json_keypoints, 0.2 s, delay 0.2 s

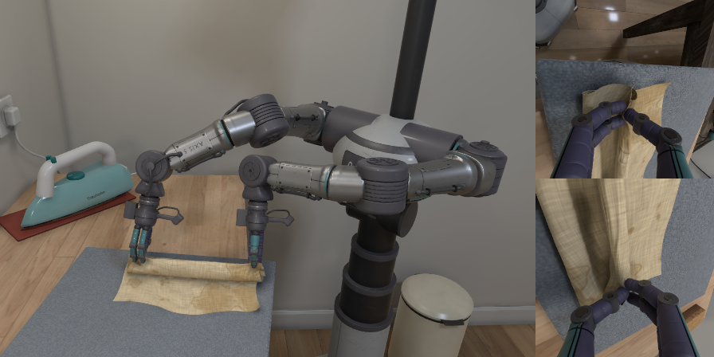R 498 -242 896, 39 17 -91, 73 55 41, 0, tips 0 -2 93, 8 5 96, -8 6 96. L 363 -76 896, 32 25 -91, 73 55 41, 0, tips 0 5 94, 8 -4 95, -8 -3 95. Camera 870 363 1386, -70 -57 -42, -65 76 5
{"right": {"points": [452.0, -261.7, 1005.1, 491.2, -247.3, 892.2, 505.7, -236.3, 900.4], "thumb": [0.0, -2.0, 93.3], "index": [7.6, 5.2, 95.6], "middle": [-7.6, 5.9, 95.8]}, "left": {"points": [324.1, -105.5, 1006.0, 370.1, -70.1, 900.5, 355.6, -81.2, 892.3], "thumb": [0.0, 4.7, 93.8], "index": [7.6, -4.3, 95.2], "middle": [-7.6, -3.4, 94.7]}}

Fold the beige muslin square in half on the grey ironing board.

{"right": {"points": [458.1, -257.0, 982.9, 497.3, -242.5, 870.0, 511.9, -231.5, 878.2], "thumb": [0.0, 4.8, 89.9], "index": [7.6, -3.1, 91.7], "middle": [-7.6, -2.8, 91.8]}, "left": {"points": [328.7, -101.8, 984.2, 374.7, -66.5, 878.7, 360.1, -77.5, 870.5], "thumb": [0.0, -3.3, 89.5], "index": [7.6, 2.6, 92.1], "middle": [-7.6, 1.9, 92.4]}}
